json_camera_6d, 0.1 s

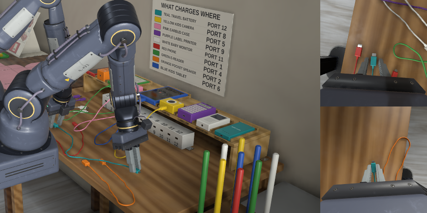R -78 188 1335, 14 97 18, -64 23 -73, 13. L -410 65 1687, -32 76 57, 70 -22 68, 30. Base. Camera 696, 5 -93 -35
{"right": {"position": [-0.078, 0.188, 1.335], "rotation": [0.753, 0.013, -0.657, -0.642, 0.234, -0.731], "gripper": 0.013}, "left": {"position": [-0.410, 0.065, 1.687], "rotation": [-0.643, -0.614, 0.457, 0.697, -0.223, 0.681], "gripper": 0.030}, "base": [0.000, 0.000, 0.000]}

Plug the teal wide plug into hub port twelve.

{"right": {"position": [-0.078, 0.188, 1.335], "rotation": [0.753, 0.013, -0.657, -0.642, 0.233, -0.731], "gripper": 0.000}, "left": {"position": [-0.411, 0.066, 1.686], "rotation": [-0.643, -0.615, 0.457, 0.697, -0.222, 0.682], "gripper": 0.000}, "base": [0.000, 0.000, 0.000]}
